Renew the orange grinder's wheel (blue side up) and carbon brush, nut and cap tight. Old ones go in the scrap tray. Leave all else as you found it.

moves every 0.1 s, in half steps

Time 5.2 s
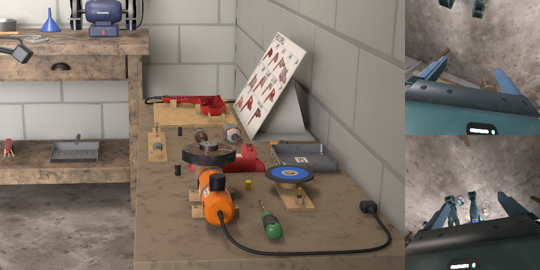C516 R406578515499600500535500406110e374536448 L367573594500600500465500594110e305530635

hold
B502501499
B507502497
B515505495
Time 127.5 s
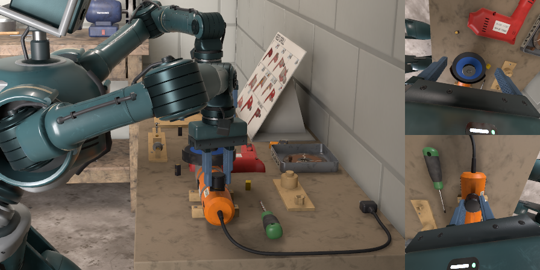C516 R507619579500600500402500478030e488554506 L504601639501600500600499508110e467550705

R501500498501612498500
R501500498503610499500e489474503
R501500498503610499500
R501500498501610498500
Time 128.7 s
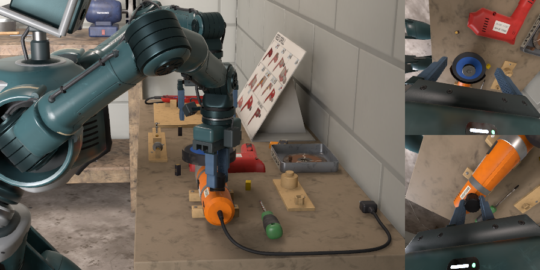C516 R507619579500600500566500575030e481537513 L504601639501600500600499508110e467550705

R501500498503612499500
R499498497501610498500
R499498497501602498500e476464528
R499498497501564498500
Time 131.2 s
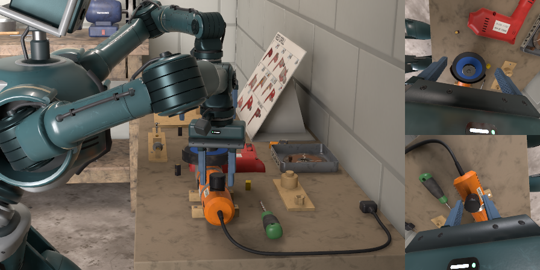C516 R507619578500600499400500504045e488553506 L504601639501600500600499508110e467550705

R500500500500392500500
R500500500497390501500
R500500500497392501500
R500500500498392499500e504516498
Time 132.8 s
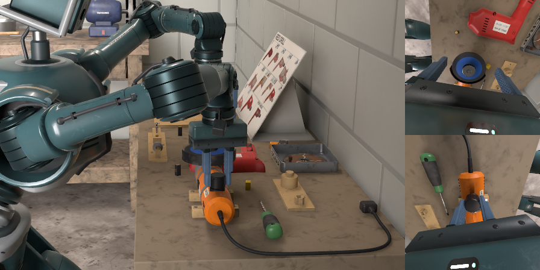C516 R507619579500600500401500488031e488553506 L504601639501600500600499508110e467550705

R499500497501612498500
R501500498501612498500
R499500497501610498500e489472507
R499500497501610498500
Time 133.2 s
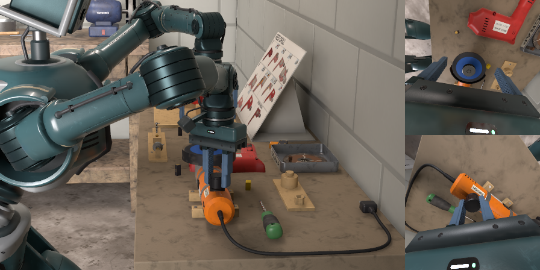C516 R507619579500600500425500566031e487548508 L504601639501600500600499508110e467550705

R499500497501610498500
R499500497501612498500e487470511
R499500497503612499500
R499500497503612499500
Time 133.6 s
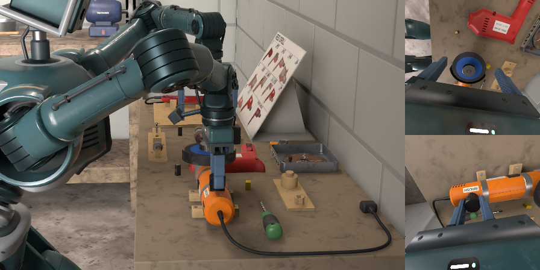C516 R507620579500600500498500600031e484543510 L504601639501600500600499508110e467550705

R499500497502612501500e483466516
R499500497503612499500
R499500497503612499500
R499498497503610499500
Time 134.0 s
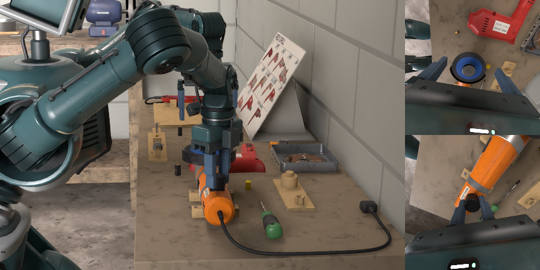C516 R507620579500600500573500568031e481536514 L504601639501600500600499508110e467550705

R499498497503610499500
R499498497503604499500
R499498497501566498500
hold
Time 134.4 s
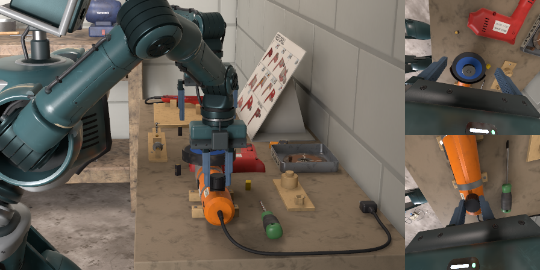C516 R507620579500600500600500508031e478531518 L504601639501600500600499508110e467550705

R499498497501504498500
hold
R499498497500500500515
hold
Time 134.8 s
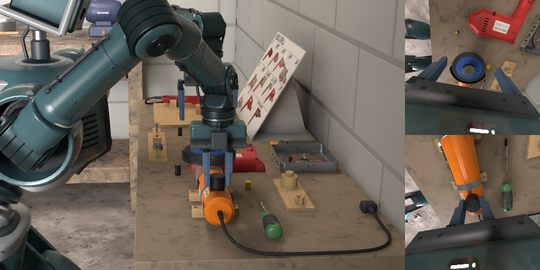C516 R507620578499600500600501504032e478531518 L504601639501600500600499508110e467550705

R501498498499490497500
R500500500499450497500
R499502502500410500500
R500502500499396502500e517528480
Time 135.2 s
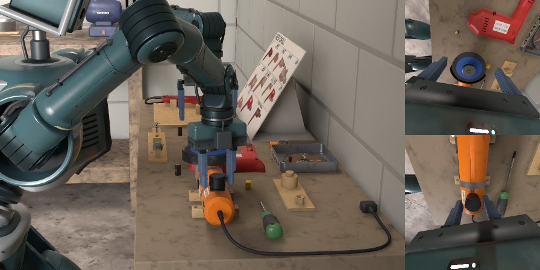C516 R507620578500600500592500540046e479534515 L504601639501600500600499508110e467550705

R500500500498394499500
R500498500498390499500
R500500500498390499500
R502502501498390499500
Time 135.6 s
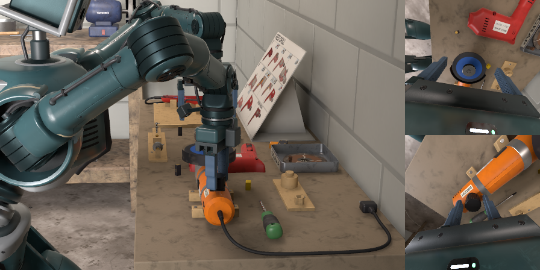C516 R507619578500600500543500590046e483540511 L504601639501600500600499508110e467550705

R500502500497392501500
R500500500497390501500e512526488
R500500500500392500500
R500500500500392500500
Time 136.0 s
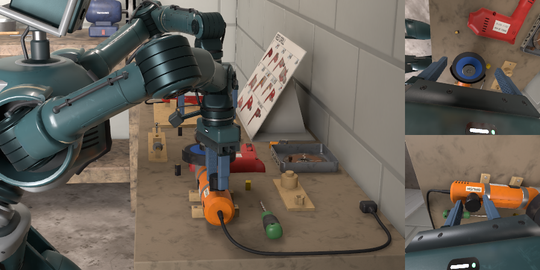C516 R507620578501600500453500588046e486546508 L504601639501600500600499508110e467550705

R500500500497392501500e509522494
R500500500497390501500
R500500500498390499500
R500502500500390500500e507520492
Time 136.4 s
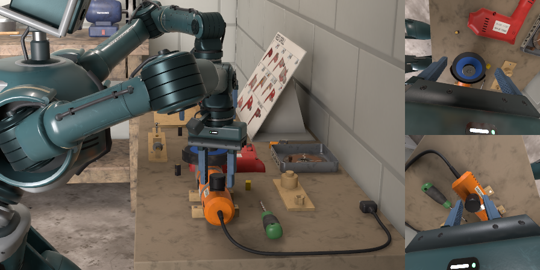C516 R507619578501600500403501524046e488552506 L504601639501600500600499508110e467550705

R500502500499392502500
R500500500497390501500
R500500500498390499500
R500500500498390499500
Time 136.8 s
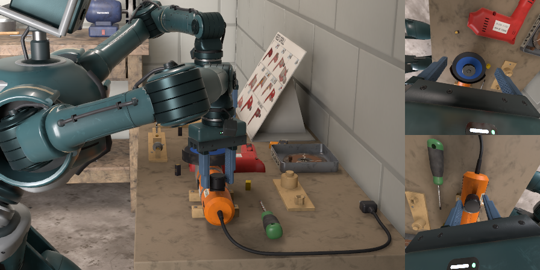C516 R507620578501600500417500444046e489557505 L504601639501600500600499508110e467550705

R500500500497392501500e505514499
R500500500499392502500
R500500500499398502460
R500500500500436500460
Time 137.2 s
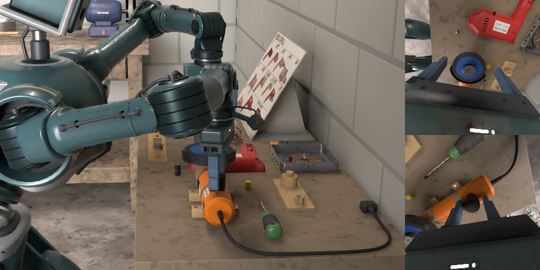C516 R507620578500600500474500404045e490561505 L504601639501600500600499508110e467550705

R500500500500482500460
R500500500500538500500e496488502
R499500497500584500500
R499500497500604500500
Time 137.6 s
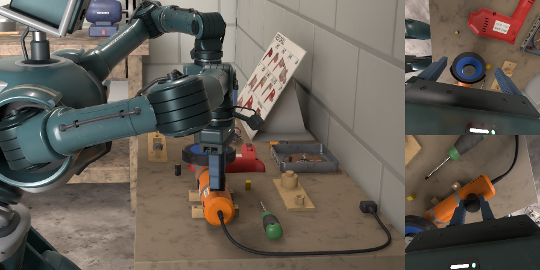C516 R507620579500600500463500407031e490559505 L504602639501600500600499508110e467550705

R499500497500608500500
R499500497500606500500e493476503
R499500497503606499500
R501500498503606499500
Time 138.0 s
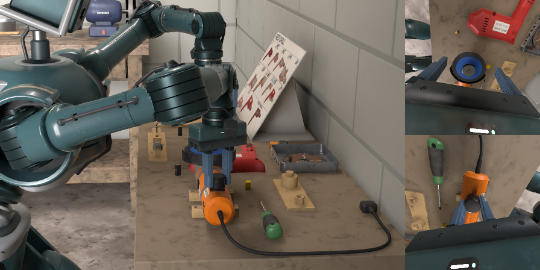C516 R507620579500600499408500462031e489555506 L504601639501600500600499508110e467550705

R501500498503608499500e491478504
R501500498503608499500
R501500498501608498500
R501500498501606498500
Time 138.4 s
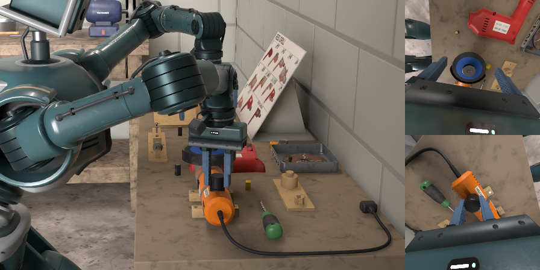C516 R507620579500600500405500530031e488551507 L504601639501600500600499508110e467550705

R501500498501608498500e489472507
R501500498501606498500
R501500498501608498500
R501500498501608498500e488470509
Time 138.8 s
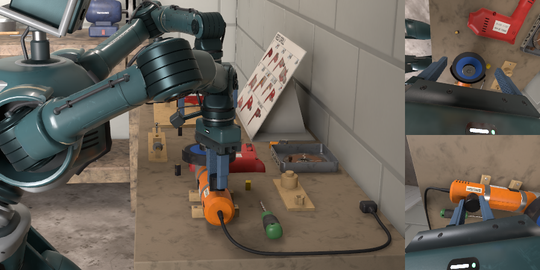C516 R507620579500600500455500590031e486546509 L504601639501600500600499508110e467550705

R501500498501608498500
R501500498501606498500
R501500498501606498500
R501500498501606498500e482468515
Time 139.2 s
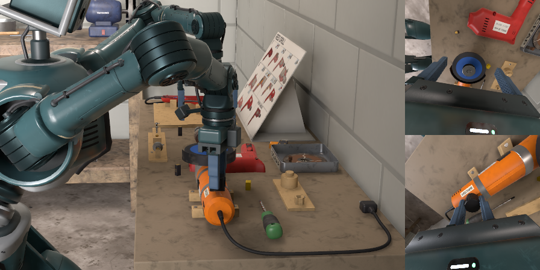C516 R507620579500600499543501590031e483540511 L504601639501600500600499508110e467550705

R501500498503606499500
R501500498503606499500
R501500498501600498500
R501498498501562498500
